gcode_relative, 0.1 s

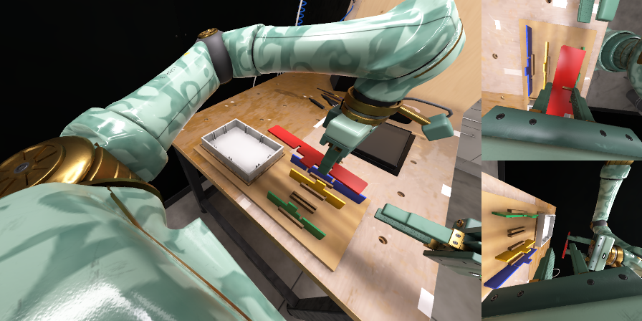R 407 -40 193, -6 99 -14, -43 10 90, 30. L 434 84 207, 1 1 -100, -100 9 -1, 37. Base. Head 46 48. Camera 139 56 467, 47 48 -74, 72 -70 0

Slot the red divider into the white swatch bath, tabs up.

T1 G91 G1 X4.9 Y2.6 Z-0.9 A1.7 B5.9 C-2.2 S30.2
T2 G91 G1 X0.0 Y0.0 Z0.0 A0.0 B0.0 C0.0 S27.1
